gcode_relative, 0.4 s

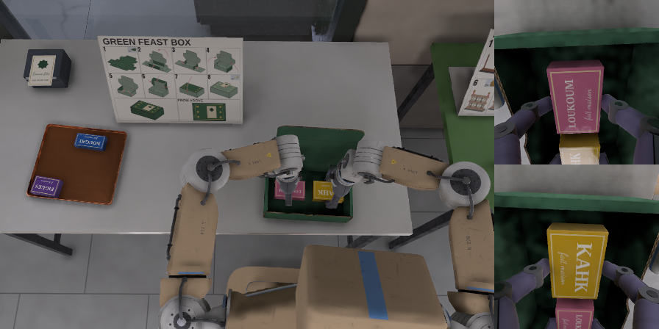R 408 -61 79, 0 14 -99, -100 1 1, 52, tips 0 -35 146, 0 33 146. L 408 54 79, -1 -14 -99, 100 -1 -1, 49, tips 0 33 146, 0 -32 146. Base. Camera 37 169 1297, 34 1 -94, 5 -100 1

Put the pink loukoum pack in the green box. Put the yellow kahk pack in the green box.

T1 G91 G1 X2.9 Y-0.4 Z-41.6 A0.0 B0.0 C0.0 S37.7
T2 G91 G1 X3.5 Y-0.3 Z-42.3 A0.0 B0.0 C0.0 S34.7
